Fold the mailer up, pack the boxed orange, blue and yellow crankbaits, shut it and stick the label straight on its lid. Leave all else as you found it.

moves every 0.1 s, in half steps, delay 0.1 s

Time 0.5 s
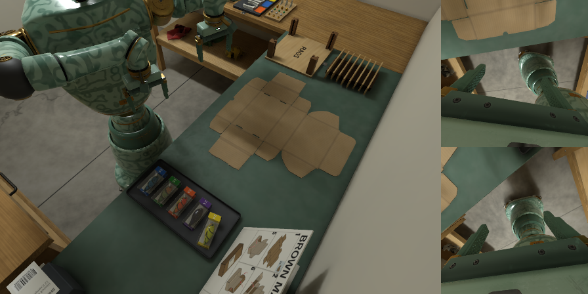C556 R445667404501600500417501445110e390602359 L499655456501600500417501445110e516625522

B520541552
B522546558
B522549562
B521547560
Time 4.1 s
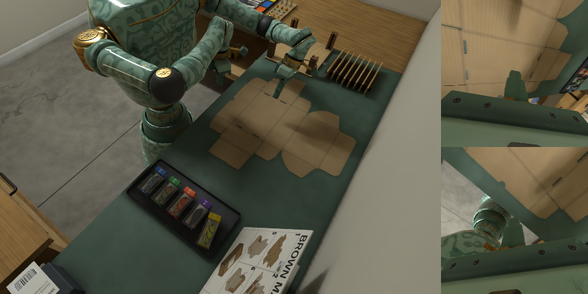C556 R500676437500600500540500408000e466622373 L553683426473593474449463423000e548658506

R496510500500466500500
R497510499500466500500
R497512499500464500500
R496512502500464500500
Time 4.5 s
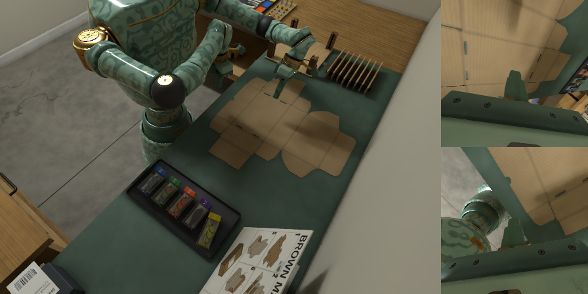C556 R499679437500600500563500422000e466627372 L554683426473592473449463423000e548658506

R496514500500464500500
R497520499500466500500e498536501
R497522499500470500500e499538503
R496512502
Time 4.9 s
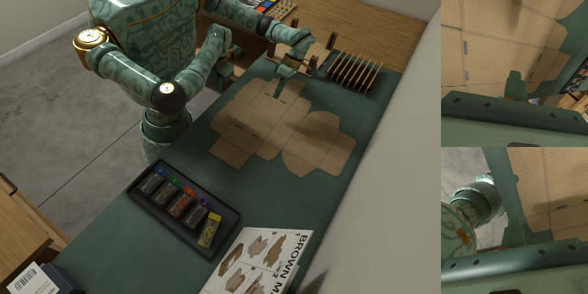C556 R499683437500600500580500440000e465633373 L554683426473592473449463423000e548658506

R498504501500494500500
hold
hold
R498502501e502488499 L500502500e504496503
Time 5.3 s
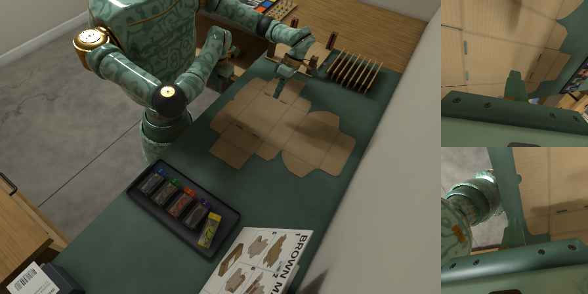C556 R498683437500600500582500443000e465634373 L554683426473592473449463423000e548658506

R500514500e505464497 L499514498e519482515
R500530500e511454495 L500532500501500502500e530478523
R499542498e514464497 L500546500e530490523
R499548498e514478502 L500550500e527504518
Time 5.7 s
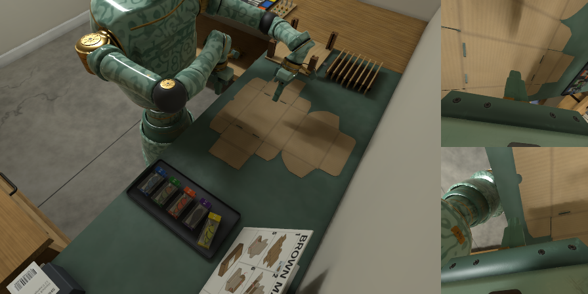C556 R498690437500600500582500443000e467627372 L554690426473592474449463423000e553655510

R500544500e515486503 L498544501e523510515
R498534501e513488504 L499532503e522510511
R498516501e506478508 L499512503e515498508
Re502478508 Le507490505
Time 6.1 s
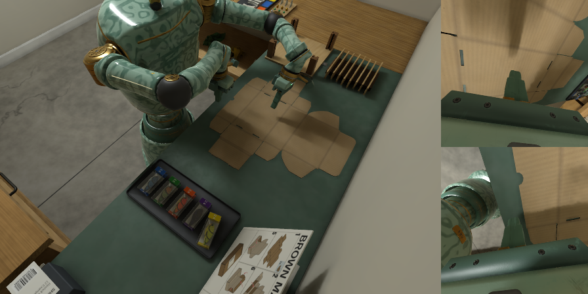C556 R499697436500600500582500443000e470624373 L554697426473592473449463423000e557657512

R496496502500502500500 L496494500499500498500
hold
L500502500
hold
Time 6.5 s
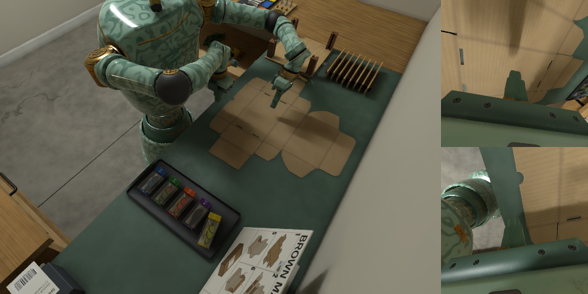C556 R498697437500600500581500442000e470622373 L554697426473593473449463423000e557656512

R501500502 L498518501
R500498504500502500500 L496546500500502500500
R501498506 L496558500
L498546501
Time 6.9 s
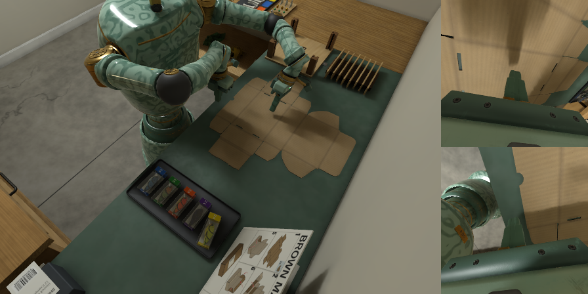C556 R499697437500600500581500441000e470622374 L553705426473592473448463423000e557660512

L489524488
L475514468500500500500
R501518497 L464514451
R504542494 L459512447
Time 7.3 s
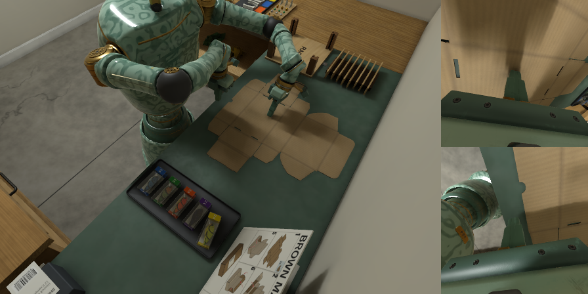C556 R499698438500600500581500441000e471623374 L550706421473592473448463423000e556661508

R504548495 L467512458
R501538497
R500522500 L493512495
L494512496
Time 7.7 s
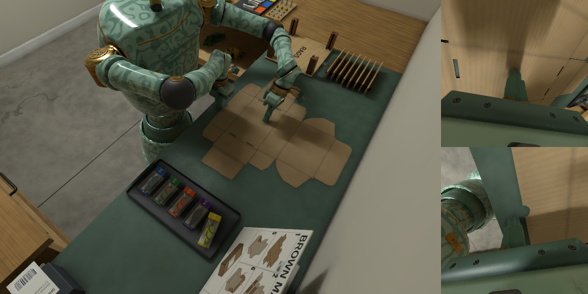C556 R499706437500600500581500441000e472628374 L546706416473593473448463423000e556661503

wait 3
R499506498
R499510498
hold
hold
R511510486 L497516499
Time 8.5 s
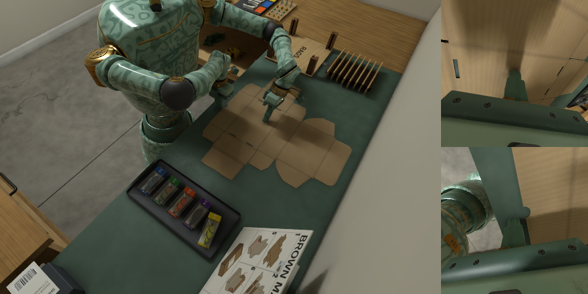C556 R499706437500600500581500441000e472628374 L546706416474593473448463423000e556662503

R520508474498498501500 L498520501
R523506470
R513502482
R509490491
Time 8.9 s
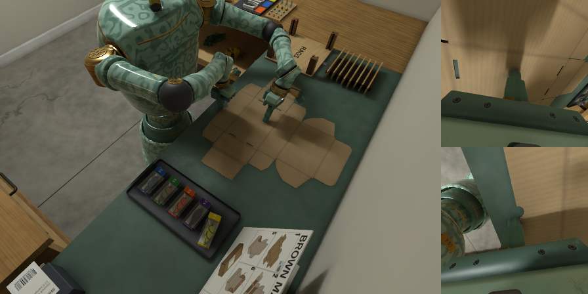C556 R501706434500600500582501442000e471629372 L546706416473592472448462424000e555662503

R509474491
R514458488
R521450485
R531448477
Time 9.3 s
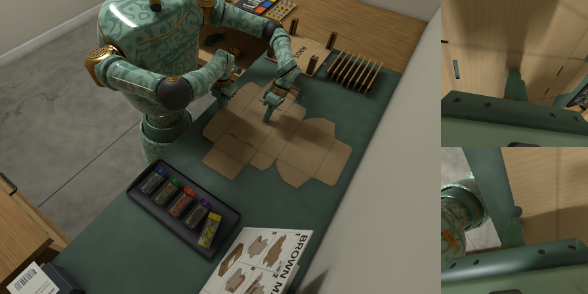C556 R502700433499600500582501442000e469624372 L546706416473592472448462424000e555662503

R533456476
R506482490
R473516505
R457550508
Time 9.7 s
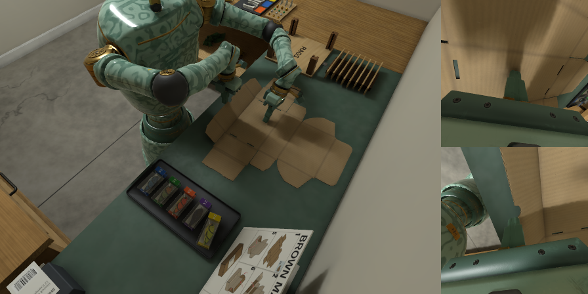C556 R504694431499600500581500442000e468621371 L546706416473592472448462424000e556662503

R462570506
R487552496
R510518484
R520482478499500498500
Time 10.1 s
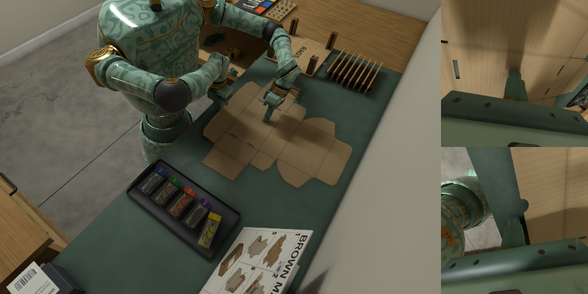C556 R498705431500600499581500442000e469627370 L546706416473592472448462424000e556662503

R522458477498500496500e486482487
R528450472497500495500e487478491
R535456464496500493500
R543464456503502487500
